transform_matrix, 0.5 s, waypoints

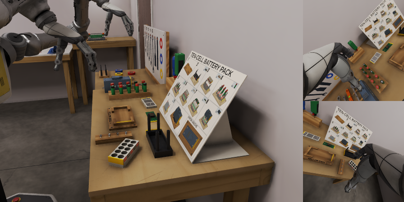R 510 -76 268, 0 0 -100, 100 0 0, 104, tips 9 -10 133, 25 112 135, 7 113 135, -11 113 131. L 556 366 328, 0 0 -100, -100 0 0, 104, tips 9 10 133, 25 -112 135, 6 -113 135, -11 -113 131. Base. Camera 840 -837 448, -10 93 -36, 100 10 -2
right matrix: -0.001 1.000 0.002 0.510 1.000 0.001 0.000 -0.076 0.000 0.002 -1.000 0.268; gripper: 0.104; thumb: 0.009 -0.010 0.133; index: 0.025 0.112 0.135; middle: 0.007 0.113 0.135; ring: -0.011 0.113 0.131
left matrix: 0.001 -1.000 0.000 0.556 -1.000 -0.001 0.000 0.366 0.000 0.000 -1.000 0.328; gripper: 0.104; thumb: 0.009 0.010 0.133; index: 0.025 -0.112 0.135; middle: 0.006 -0.113 0.135; ring: -0.011 -0.113 0.131
base: 0.000 0.000 0.000

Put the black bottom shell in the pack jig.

right matrix: -0.001 1.000 -0.004 0.515 1.000 0.001 -0.002 -0.074 -0.002 -0.004 -1.000 0.265
left matrix: 0.001 -1.000 -0.005 0.562 -1.000 -0.001 -0.002 0.368 0.002 0.005 -1.000 0.325
base: 0.087 0.013 0.200
